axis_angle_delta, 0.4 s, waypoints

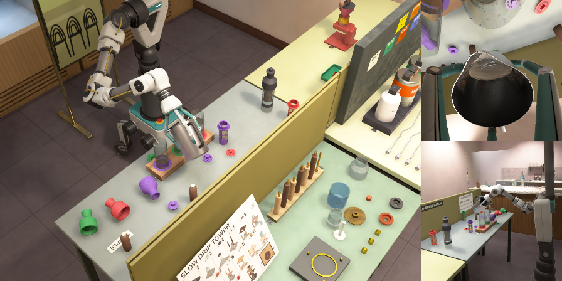R 748 -425 205, 75 -13 -65, 56 65 52, 96, tips 0 -54 199, 48 26 199, -46 28 200. Base. Camera 1649 -1283 1546, -46 50 -73, 74 67 -1

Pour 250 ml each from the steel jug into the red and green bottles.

position: -0.5 -7.4 0.0; rotation: -0.22 -0.98 0.01 2.6; gripper: 8.1; thumb: 0.0 3.4 -0.5; index: -4.5 -2.4 -1.0; middle: 4.2 -2.6 -1.0
base: 0.0 0.0 0.0
